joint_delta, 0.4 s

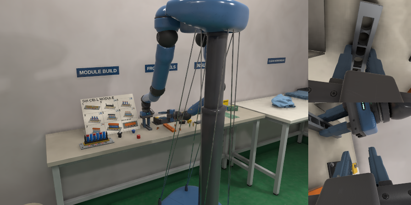R joints -38 -26 79 -135 -38 64, 379 -105 102, 97 21 -13, 16 -12 98, 32. L joints -33 22 50 0 -72 9, 468 -33 15, 0 0 -100, -41 -91 0, 28. Torso joints 831. Base. Camera -651 1222 645, 62 -75 -25, -77 -63 -1

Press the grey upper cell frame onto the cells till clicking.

R416500516701426425497 L500488539500474500490 B500500500
